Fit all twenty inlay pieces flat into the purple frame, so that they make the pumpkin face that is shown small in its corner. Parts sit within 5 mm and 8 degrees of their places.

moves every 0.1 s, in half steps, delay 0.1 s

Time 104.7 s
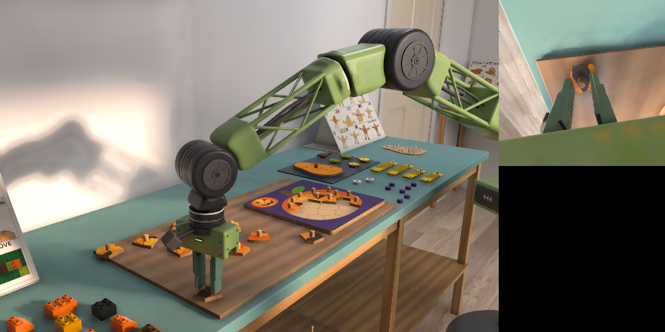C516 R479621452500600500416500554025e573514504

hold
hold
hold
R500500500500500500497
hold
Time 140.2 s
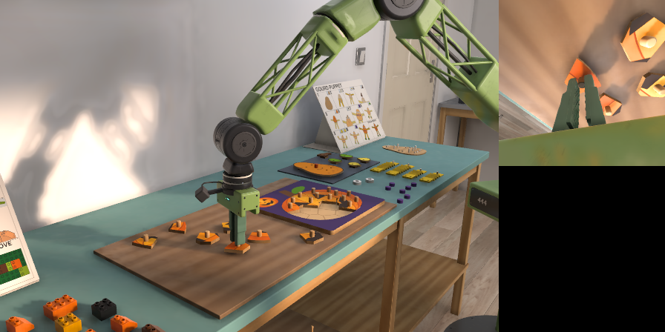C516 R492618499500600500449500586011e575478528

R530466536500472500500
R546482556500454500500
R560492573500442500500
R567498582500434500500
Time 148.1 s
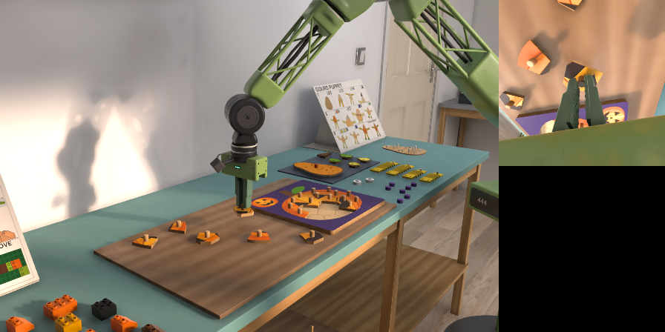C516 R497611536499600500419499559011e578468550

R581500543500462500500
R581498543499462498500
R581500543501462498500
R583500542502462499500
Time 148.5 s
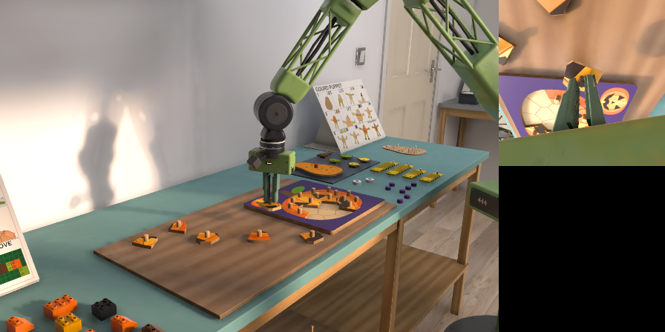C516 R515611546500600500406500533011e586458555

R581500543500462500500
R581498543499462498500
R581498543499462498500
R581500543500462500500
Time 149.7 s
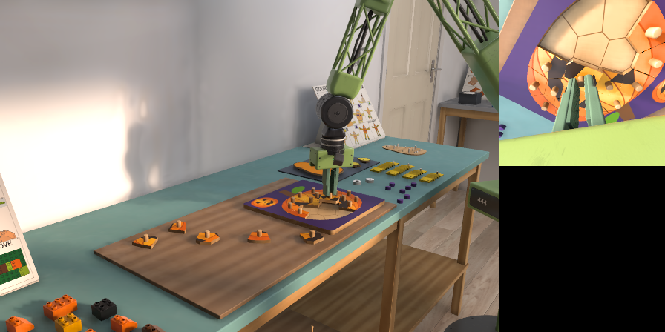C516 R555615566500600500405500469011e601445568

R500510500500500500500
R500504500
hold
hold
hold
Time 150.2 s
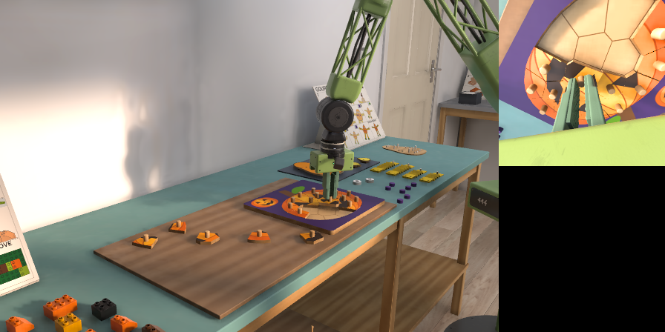C516 R555617566500600500405500469011e599446568

R499502498500498500500
R499506498
R500510500
R501510502
R499508504
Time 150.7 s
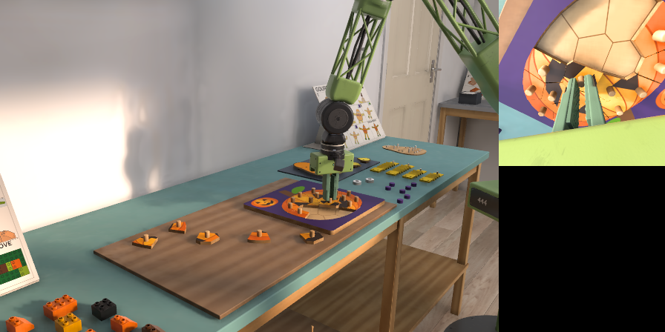C516 R555618566500600500405500468011e598448568

R500506506
R500504506
hold
R500502500
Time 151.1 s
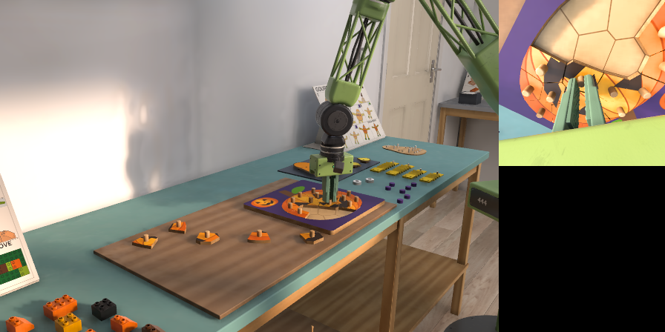C516 R555620567500600500405500468011e597448569

R500502500
hold
R500502500500500500514
hold
hold
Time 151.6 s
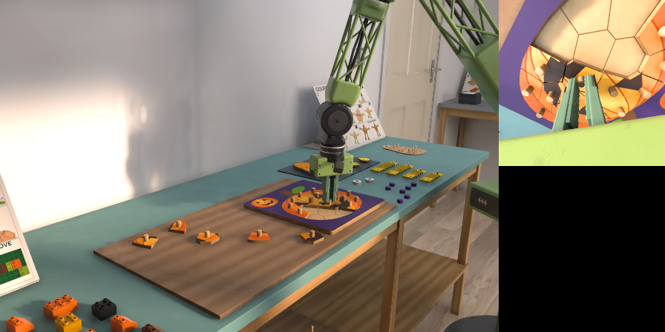C516 R555620567500600500405500468021e597448569

hold
R500498500
R500488500
R498476499
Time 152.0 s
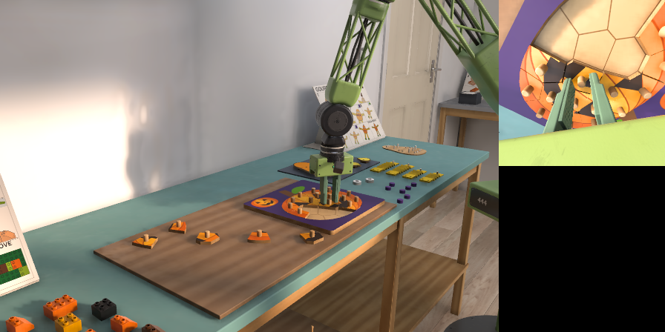C516 R555619567500600500405500468025e597448569

R490470494
R480474487
R455486470500498500500
R433496456500496500500
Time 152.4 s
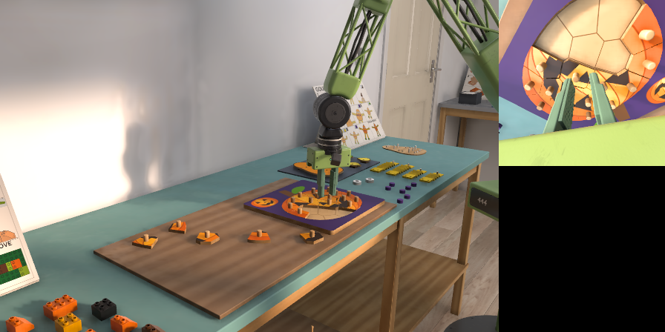C516 R552614565499600500405500468025e601445568

R415500446500494500500
R408500441500494500500
R408500439500496500500
R405502438500496500500
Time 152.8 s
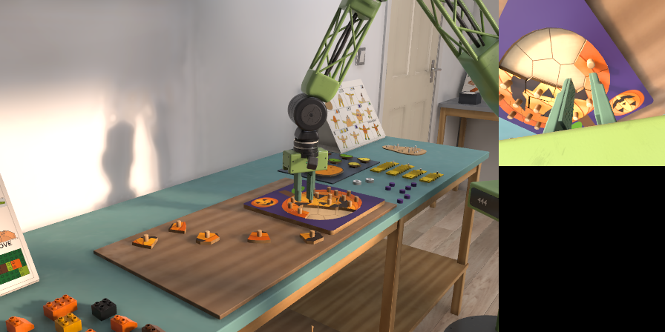C516 R531614551500600500407500464025e592453559

R405500438498494501500
R405500438498494501500
R408500439501496502500
R408500439501496502500
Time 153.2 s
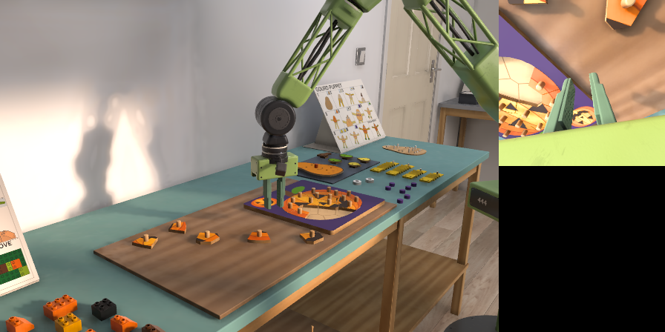C516 R510613538500600500408501460025e583462551

R406502440498496501500
R406502440498494501500
R405502438
R408500439501496502500
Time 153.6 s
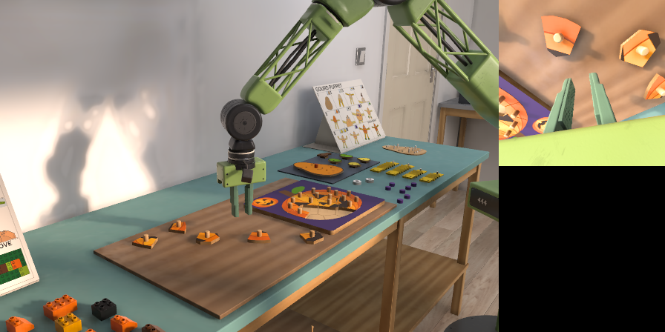C516 R489613524501600500410501457025e574474543

R418502449501496502500
R435504457499496502500
R457504472
R478506487
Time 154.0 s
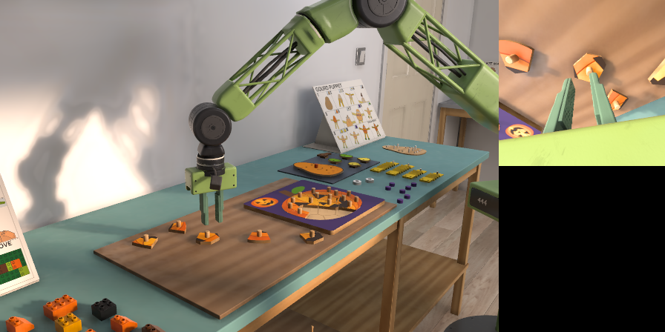C516 R476614515500600500411500455025e568483539

hold
R498502499
R500500500
hold
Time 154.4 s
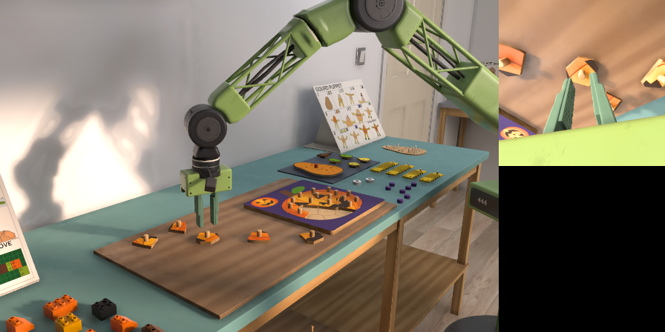C516 R474614514500600500411500455025e566485538

hold
hold
R498510501
R499522502
R499528502
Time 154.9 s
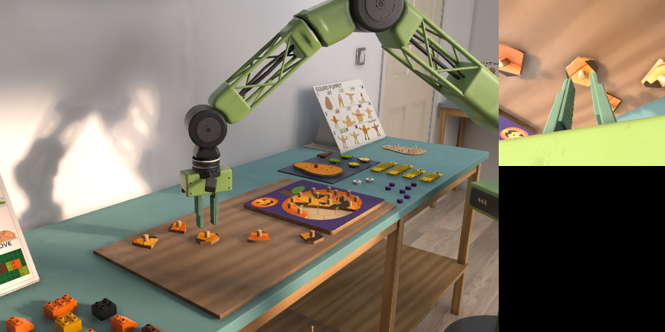C516 R474616514500600500411500455025e565487538

R501522502
R500516500
R500510500
hold
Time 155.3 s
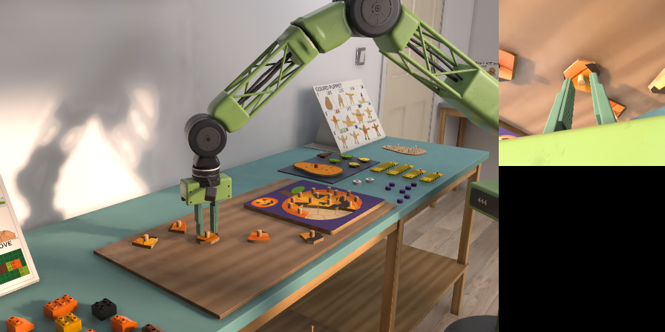C516 R474621515500600500411500455025e564489537

hold
R500500500500500500484
hold
hold
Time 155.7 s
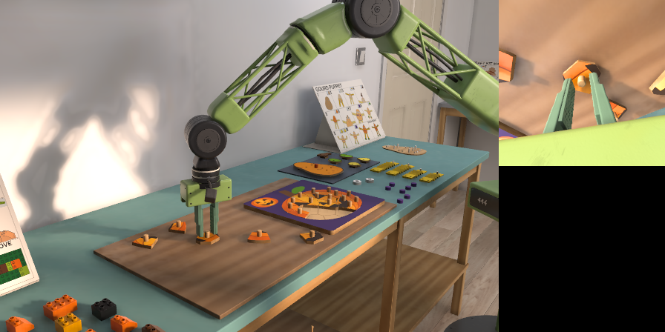C516 R474621515500600500411500455024e564489537

hold
hold
hold
R500500500500500500497
hold
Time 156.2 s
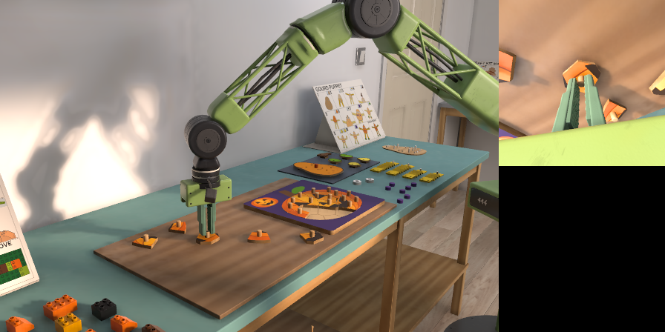C516 R474621515500600500411500455011e564489537

hold
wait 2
R500488500
R500474500
R508460506500506500500
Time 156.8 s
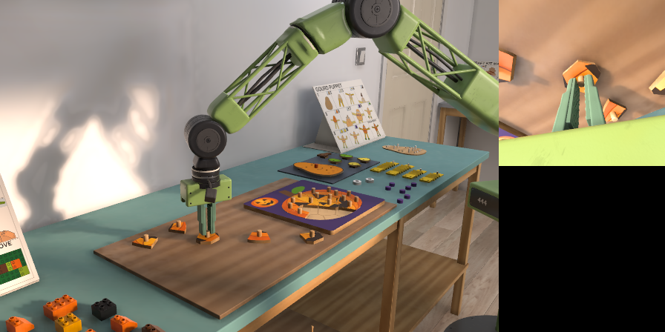C516 R474619515500600500411500455011e565487538

R520456513500514500500
R545466530500530500500
R567482544500546500500
R583492555500558500500
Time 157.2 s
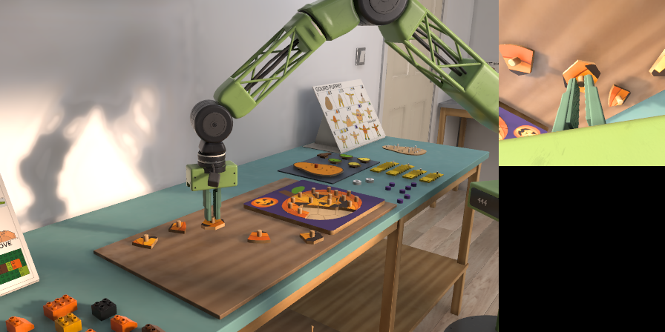C516 R479612518500600500406500466011e570480540

R591496557499564498500
R594500560499566498500
R593500563499564498500
R593500563501564498500
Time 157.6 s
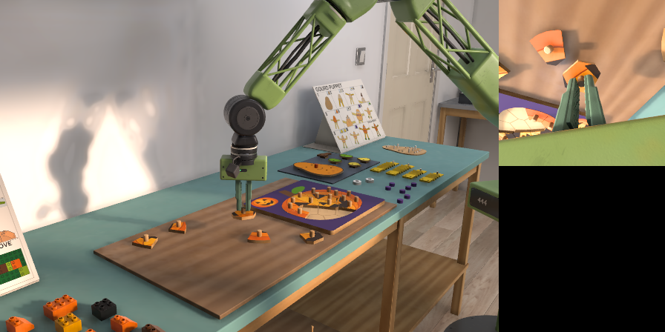C516 R501611532499600499402499519011e582464549

R595500562501566498500
R595498562500566500500
R595498562500564500500
R592500561501564498500
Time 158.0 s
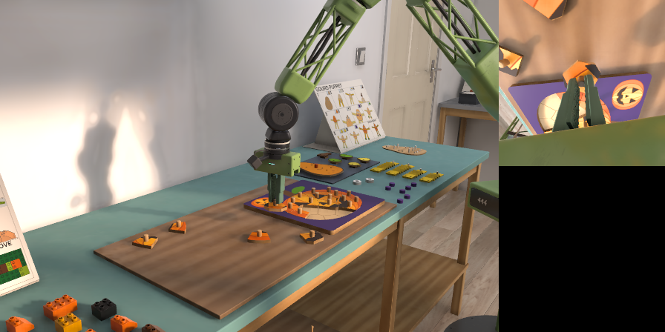C516 R519611544499600500419499558011e589456555

R587500558501562498500
R572502547499550498500
R553506536499536498500
R528518520501520498500
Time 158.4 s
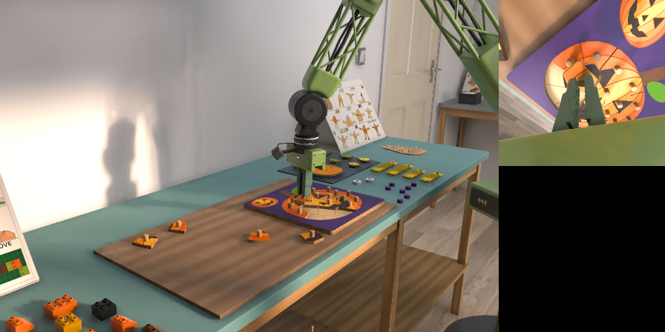C516 R537611557499600500452500588011e597449562

R510524508502508499500
R502524499
R500518500
R500510500
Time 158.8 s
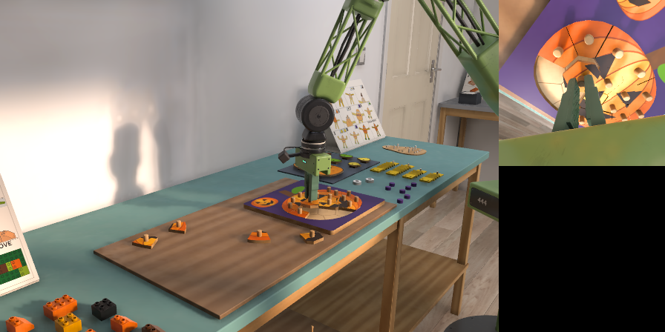C516 R541615559500600500461499592011e595450563

hold
hold
hold
R500502500
R500504500500498500500
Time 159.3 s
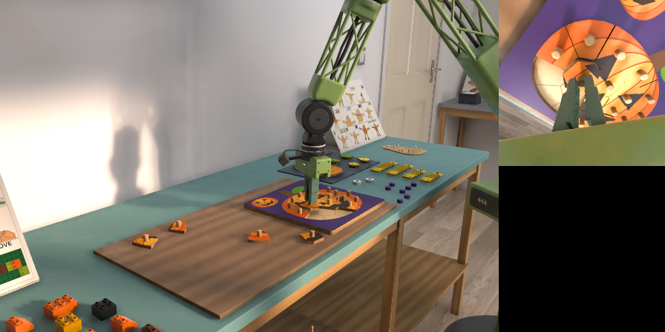C516 R541617559500600501461499592011e594451563

R498506501
R500508500
R498510501
R498510501
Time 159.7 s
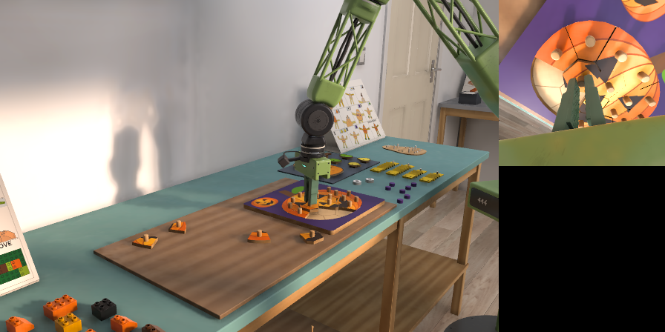C516 R541618559500600501460499592011e593452563

R497508503
hold
R499502502
hold
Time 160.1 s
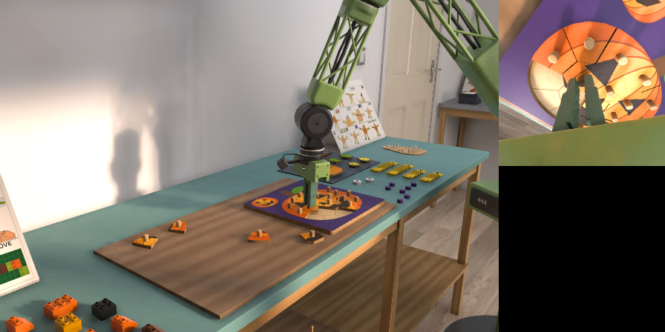C516 R541620559500600501460499592011e592453563

hold
R500502500500500500514
hold
hold
hold
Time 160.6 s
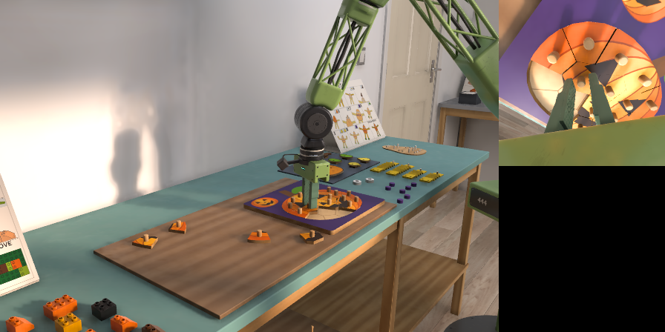C516 R541620560500600500460500592025e592453563

R500494500
R500482500
R497474495
R491470488500498500500
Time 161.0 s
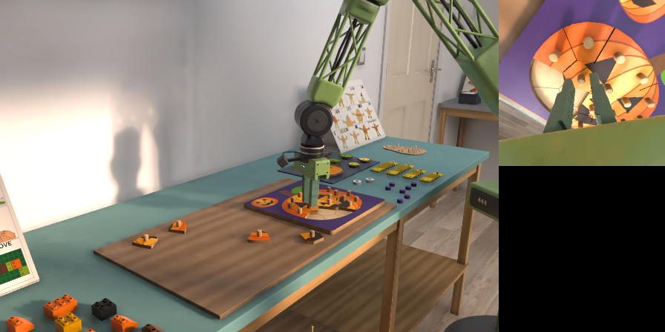C516 R541617559500600500460500592025e593452563

R476478473500496500500
R461490454500494500500
R448500435500492500500
R438500421500490500500
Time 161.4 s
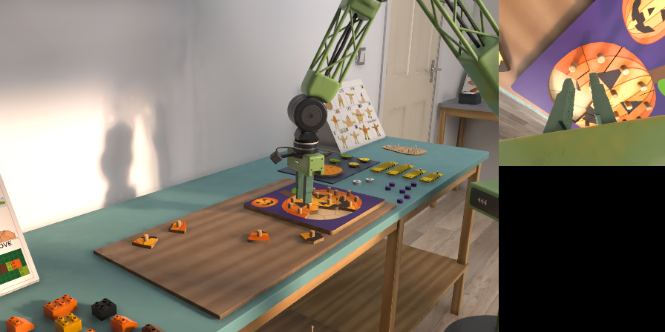C516 R533614550500600501456500590025e593452557

R431500417500490500500
R428502415498490501500
R430500415498488501500
R433500416498488501500
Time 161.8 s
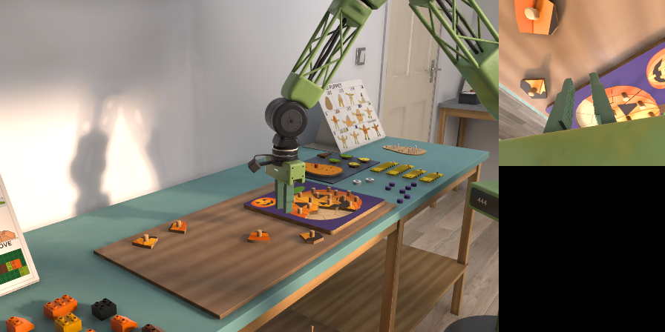C516 R519613534500600500450500587025e589457549

R439502423500490500500
R448502437501492502500
R464504456499494502500
R481506474
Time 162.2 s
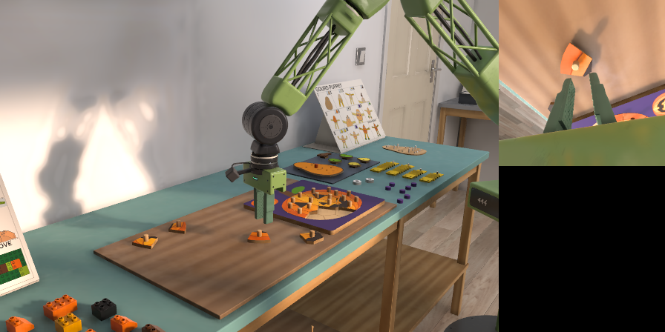C516 R506614517500600500443500582025e582466538

R491504490
hold
hold
hold
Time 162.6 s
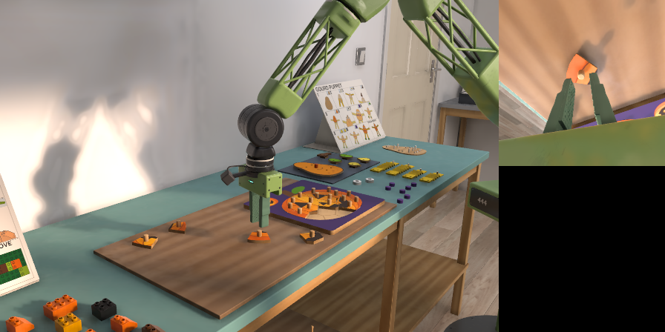C516 R505615516500600500443500582025e581467538

hold
R500512500
R501522498
R501526498
R500524500
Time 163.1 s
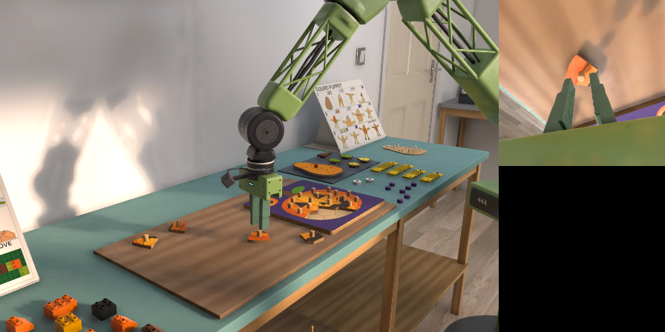C516 R505617516500600500443500582025e580468537

R500518500
R500510500
hold
R500502500500500500484
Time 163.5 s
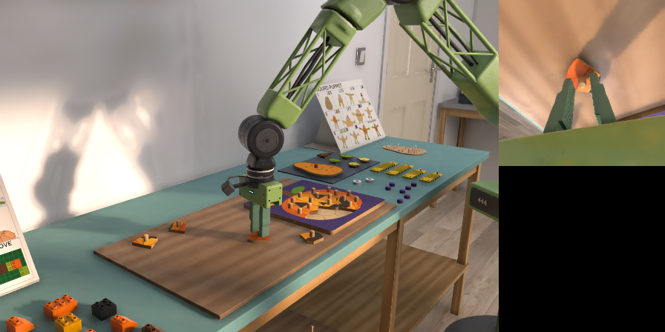C516 R505621516500600500443500582025e579470537

R500500500
hold
hold
hold
